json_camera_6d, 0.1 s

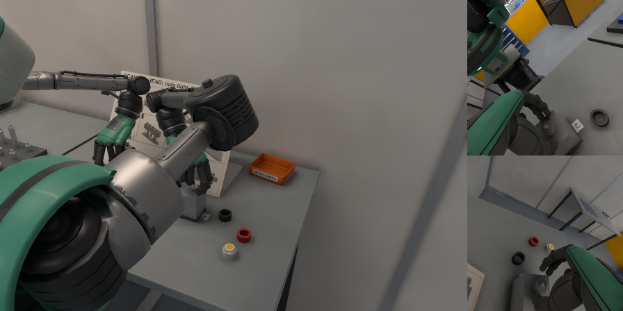R -97 73 871, -5 87 49, 67 39 -63, 38, tips 15 20 124, 24 73 125, 7 73 125, -10 40 66, -21 39 59. L -329 23 946, -5 87 49, 48 -41 77, 38, tips 15 -20 124, 24 -73 125, 6 -73 125, -10 -40 66, -21 -39 59. Base. Camera 598, 5 -87 -50
{"right": {"position": [-0.097, 0.073, 0.871], "rotation": [0.745, -0.297, 0.597, 0.665, 0.394, -0.634], "gripper": 0.038, "thumb": [0.015, 0.020, 0.124], "index": [0.024, 0.073, 0.125], "middle": [0.007, 0.073, 0.125], "ring": [-0.010, 0.040, 0.066], "little": [-0.021, 0.039, 0.059]}, "left": {"position": [-0.329, 0.023, 0.946], "rotation": [-0.873, -0.276, 0.401, 0.485, -0.409, 0.773], "gripper": 0.038, "thumb": [0.015, -0.020, 0.124], "index": [0.024, -0.073, 0.125], "middle": [0.006, -0.073, 0.125], "ring": [-0.010, -0.040, 0.066], "little": [-0.021, -0.039, 0.059]}, "base": [0.000, 0.000, 0.000]}

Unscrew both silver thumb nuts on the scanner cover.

{"right": {"position": [-0.098, 0.081, 0.876], "rotation": [0.741, -0.298, 0.602, 0.669, 0.394, -0.630], "gripper": 0.038, "thumb": [0.015, 0.020, 0.124], "index": [0.024, 0.073, 0.125], "middle": [0.007, 0.074, 0.125], "ring": [-0.010, 0.041, 0.066], "little": [-0.021, 0.040, 0.059]}, "left": {"position": [-0.329, 0.026, 0.948], "rotation": [-0.873, -0.275, 0.404, 0.486, -0.411, 0.771], "gripper": 0.039, "thumb": [0.014, -0.020, 0.124], "index": [0.024, -0.074, 0.126], "middle": [0.006, -0.074, 0.125], "ring": [-0.010, -0.040, 0.065], "little": [-0.021, -0.039, 0.059]}, "base": [0.000, 0.000, 0.000]}
